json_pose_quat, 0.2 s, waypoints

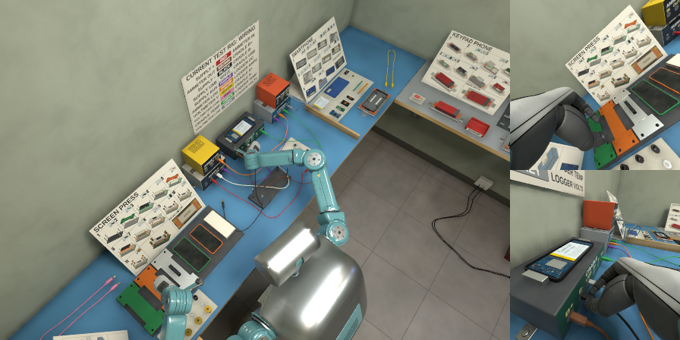R 737 -406 45, 59 0 -81, 0 -100 0, 2, tips 13 35 124, 16 60 125, 7 45 63. L 470 309 224, 0 -3 -100, -100 -7 0, 11, tips 15 -28 124, 15 -65 126, 6 -43 74. Base. Camera 51 343 1474, 34 -41 -85, -77 -63 -1
{"right": {"position": [0.737, -0.406, 0.045], "rotation": [0.002, -0.951, 0.002, -0.308], "gripper": 0.002, "thumb": [0.013, 0.035, 0.124], "index": [0.016, 0.060, 0.125], "middle": [0.007, 0.045, 0.063]}, "left": {"position": [0.470, 0.309, 0.224], "rotation": [0.010, 0.730, -0.683, 0.013], "gripper": 0.011, "thumb": [0.015, -0.028, 0.124], "index": [0.015, -0.065, 0.126], "middle": [0.006, -0.043, 0.074]}, "base": [0.000, 0.000, 0.000]}

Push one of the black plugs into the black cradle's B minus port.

{"right": {"position": [0.718, -0.403, 0.065], "rotation": [0.000, -0.951, 0.006, -0.308], "gripper": 0.007, "thumb": [0.013, 0.029, 0.124], "index": [0.015, 0.066, 0.125], "middle": [0.007, 0.044, 0.065]}, "left": {"thumb": [0.016, -0.028, 0.124], "index": [0.015, -0.066, 0.125], "middle": [0.006, -0.044, 0.074]}}
